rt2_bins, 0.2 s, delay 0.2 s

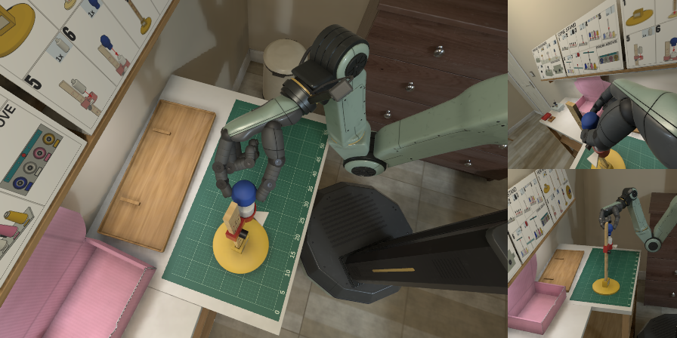R 144 485 354, -72 39 -57, 45 89 4, 22, tips 21 29 148, 20 85 150, 8 55 76, -14 51 68. Base. Camera 10 513 810, 33 -11 -94, -35 -94 -1

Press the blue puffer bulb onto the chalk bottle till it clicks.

0 127 128 126 128 128 128 241 128 128 128 128 128 128 128 128 128 128 128 128 128 128 128
